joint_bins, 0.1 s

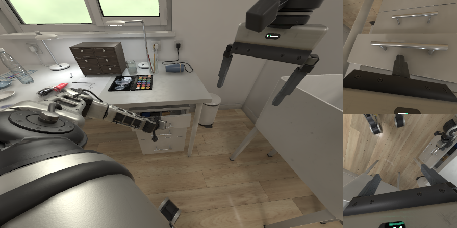R joints 122 0 -92 73 -59 97 -106, 398 66 473, 0 0 -100, 0 100 0, 110. L joints 42 68 -88 94 -5 -44 109, 473 437 61, 71 29 -65, -38 92 -1, 0. Torso joints 235. Camera 105 53 609, 58 47 -67, 63 -78 0

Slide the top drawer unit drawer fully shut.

128 128 128 128 128 128 128 255 136 126 122 119 132 135 127 0 128
